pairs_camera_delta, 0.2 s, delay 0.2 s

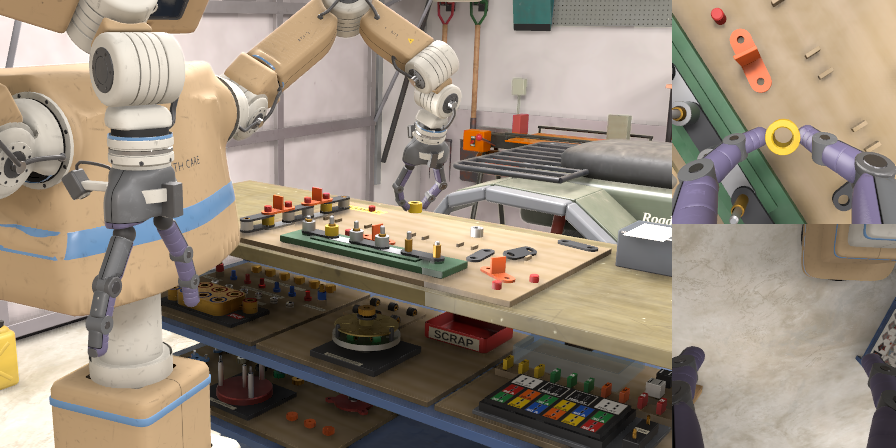R -182 88 814, -1 97 24, 41 -21 89, 126, tips 0 -74 146, 0 74 147. L 161 -42 1686, -12 83 54, 94 -9 34, 22, tips 0 19 146, 0 -20 146. Base. Camera 469, 1 -97 -24

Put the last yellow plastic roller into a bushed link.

R: position x=+0 y=+1 z=+0 rotation rx=+0.1 ry=+0.0 rz=+0.0 | L: position x=-18 y=+26 z=-85 rotation rx=-0.5 ry=-0.3 rz=+0.4 grip=-15 thumb thumb_x=+0 thumb_y=-9 thumb_z=-3 index index_x=+0 index_y=+13 index_z=-4 | base forward=+0 left=+0 turn_left=+0.0
